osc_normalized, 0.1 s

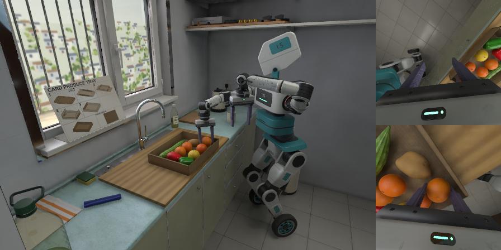R 581 57 68, -1 20 -98, -100 1 1, 71. L 439 262 272, 0 0 -100, 100 -1 0, 89. Base. Camera 998 1401 761, -20 -91 -37, -97 22 -3

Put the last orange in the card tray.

[0.001, 0.000, -0.014, 0.000, 0.000, 0.000, -0.33, 0.000, 0.000, 0.000, 0.000, 0.000, 0.000, -0.38, 0.000, 0.000, 0.000]
